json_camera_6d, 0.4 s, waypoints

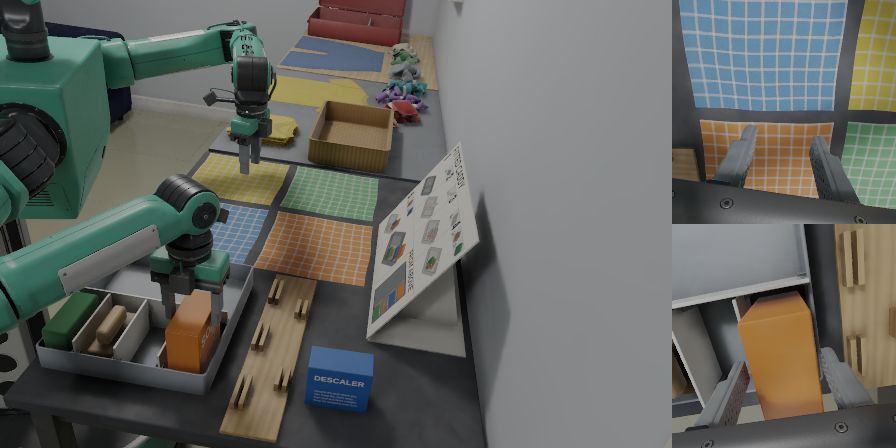R -234 147 856, -10 84 53, 99 16 -6, 66. L -198 -139 1203, -11 84 54, 28 -49 82, 49. Base. Camera 1523, 11 -84 -53
{"right": {"position": [-0.234, 0.147, 0.856], "rotation": [0.133, -0.517, 0.846, 0.986, 0.157, -0.059], "gripper": 0.066}, "left": {"position": [-0.198, -0.139, 1.203], "rotation": [-0.953, -0.241, 0.184, 0.283, -0.494, 0.822], "gripper": 0.049}, "base": [0.000, 0.000, 0.000]}

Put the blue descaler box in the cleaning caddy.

{"right": {"position": [-0.209, 0.114, 0.830], "rotation": [0.011, -0.534, 0.845, 0.995, 0.090, 0.044], "gripper": 0.066}, "left": {"position": [-0.198, -0.139, 1.202], "rotation": [-0.953, -0.241, 0.184, 0.283, -0.494, 0.822], "gripper": 0.049}, "base": [0.000, 0.000, 0.000]}
